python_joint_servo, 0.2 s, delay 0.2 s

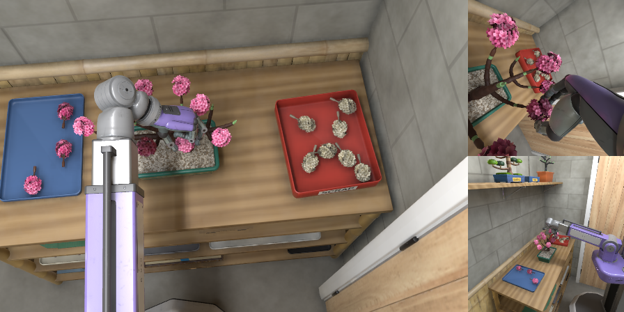R joints 20 101 70 -43 -103 54, 497 -293 1013, -38 0 -93, -2 -100 0, 39, tips 13 18 122, 24 71 123, 6 71 124, -8 29 65, -17 31 57. Torso joints 601. Base. Camera 9 -212 2053, 36 -15 -92, -39 -92 0
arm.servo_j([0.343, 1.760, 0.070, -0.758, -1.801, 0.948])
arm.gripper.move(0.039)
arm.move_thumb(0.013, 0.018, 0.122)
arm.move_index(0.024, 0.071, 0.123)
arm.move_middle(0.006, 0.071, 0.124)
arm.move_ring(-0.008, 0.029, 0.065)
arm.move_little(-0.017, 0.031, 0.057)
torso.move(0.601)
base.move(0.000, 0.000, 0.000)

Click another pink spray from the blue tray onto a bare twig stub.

arm.servo_j([0.343, 1.760, 0.071, -0.758, -1.805, 0.945])
arm.move_thumb(0.013, 0.016, 0.122)
arm.move_index(0.024, 0.072, 0.123)
arm.move_middle(0.006, 0.072, 0.124)
arm.move_ring(-0.009, 0.029, 0.065)
arm.move_little(-0.018, 0.031, 0.057)
